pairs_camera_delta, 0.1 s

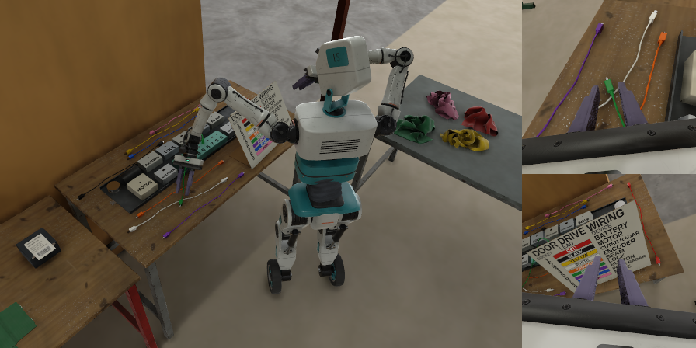R 183 -429 2005, -58 29 76, 78 -5 62, 31. L -369 85 1913, -20 98 2, -97 -20 13, 35. Base. Camera 1496, 5 -69 -72

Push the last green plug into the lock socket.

R: position x=+0 y=+0 z=+0 | L: position x=-5 y=+24 z=+1 | base forward=+0 left=+0 turn_left=+0.0
